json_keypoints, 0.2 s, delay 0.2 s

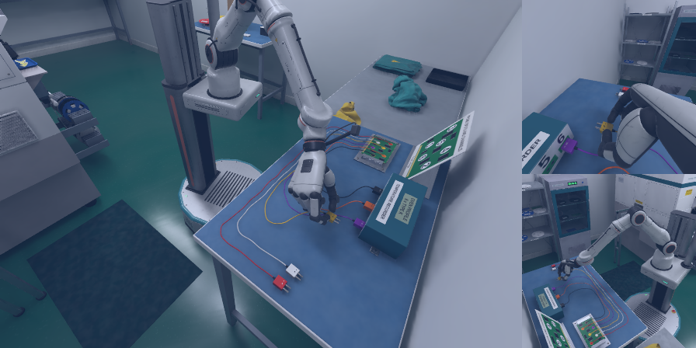R 672 -491 54, 54 -13 -83, -24 -97 0, 8, tips 25 45 155, 25 84 157, 9 63 90, -14 60 80, -31 60 72. Base. Camera 628 -949 615, -25 67 -70, 92 39 3
{"arm": {"points": [607.3, -475.5, 153.7, 675.4, -477.8, 53.9, 668.7, -504.9, 53.9], "thumb": [24.5, 44.5, 155.3], "index": [25.2, 84.3, 157.2], "middle": [9.4, 63.1, 89.9], "ring": [-14.4, 60.1, 79.9], "little": [-31.2, 59.5, 72.2]}, "base": [0.0, 0.0, 0.000]}

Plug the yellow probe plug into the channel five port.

{"arm": {"points": [652.2, -404.4, 149.1, 719.8, -411.0, 49.7, 714.8, -430.4, 49.6], "thumb": [25.4, 53.3, 151.9], "index": [26.6, 76.3, 152.9], "middle": [9.4, 62.9, 90.1], "ring": [-14.9, 60.7, 79.5], "little": [-30.4, 58.9, 72.7]}, "base": [0.2, -0.1, 0.000]}
